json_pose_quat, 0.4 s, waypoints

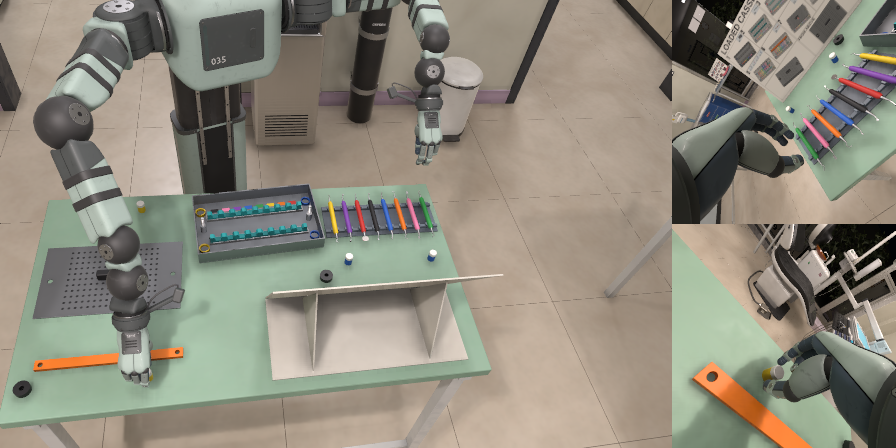R 623 -387 26, 0 0 -100, 93 -35 0, 16, tips 13 20 105, 13 59 105, 5 37 62, -8 34 55. L 416 366 151, 1 2 -100, -94 34 0, 23, tips 12 -22 105, 20 -57 105, 5 -57 105, -8 -34 55. Base. Camera 1139 -371 1048, -52 38 -77, 47 87 11
{"right": {"position": [0.623, -0.387, 0.026], "rotation": [0.001, -0.823, -0.568, -0.003], "gripper": 0.016, "thumb": [0.013, 0.020, 0.105], "index": [0.013, 0.059, 0.105], "middle": [0.005, 0.037, 0.062], "ring": [-0.008, 0.034, 0.055]}, "left": {"position": [0.416, 0.366, 0.151], "rotation": [0.010, -0.576, 0.817, 0.004], "gripper": 0.023, "thumb": [0.012, -0.022, 0.105], "index": [0.020, -0.057, 0.105], "middle": [0.005, -0.057, 0.105], "ring": [-0.008, -0.034, 0.055]}, "base": [0.000, 0.000, 0.000]}

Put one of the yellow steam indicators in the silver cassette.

{"right": {"position": [0.622, -0.387, 0.026], "gripper": 0.000, "thumb": [0.013, 0.030, 0.105], "index": [0.013, 0.050, 0.105], "middle": [0.005, 0.037, 0.063], "ring": [-0.008, 0.034, 0.056]}, "left": {"thumb": [0.012, -0.021, 0.105], "middle": [0.005, -0.058, 0.105]}}
